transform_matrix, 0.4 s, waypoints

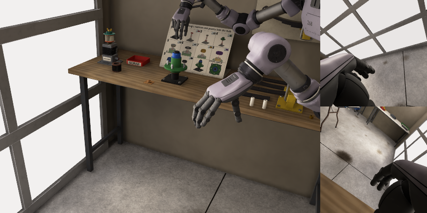R 531 -452 273, 0 0 -100, 53 85 0, 69, tips 15 5 124, 24 89 125, 5 89 125, -11 41 65, -27 38 59. L 593 425 255, 0 0 -100, -100 0 0, 96, tips 15 12 123, 26 -105 124, 5 -106 125, -16 -106 122, -40 -102 103. Base. Camera 846 1126 644, -12 -89 -44, -99 11 4
right matrix: -0.847 0.532 -0.001 0.531 0.532 0.847 -0.005 -0.452 -0.002 -0.004 -1.000 0.273; gripper: 0.069; thumb: 0.015 0.005 0.124; index: 0.024 0.089 0.125; middle: 0.005 0.089 0.125; ring: -0.011 0.041 0.065; little: -0.027 0.038 0.059
left matrix: 0.000 -1.000 0.000 0.593 -1.000 0.000 0.001 0.425 -0.001 0.000 -1.000 0.255; gripper: 0.096; thumb: 0.015 0.012 0.123; index: 0.026 -0.105 0.124; middle: 0.005 -0.106 0.125; ring: -0.016 -0.106 0.122; little: -0.040 -0.102 0.103
base: 0.000 0.000 0.000

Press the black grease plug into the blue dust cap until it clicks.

right matrix: -0.847 0.532 -0.002 0.532 0.532 0.847 0.000 -0.449 0.002 -0.001 -1.000 0.275; gripper: 0.070; ring: -0.012 0.041 0.066
left matrix: 0.000 -1.000 0.000 0.592 -1.000 0.000 0.000 0.425 0.000 0.000 -1.000 0.255
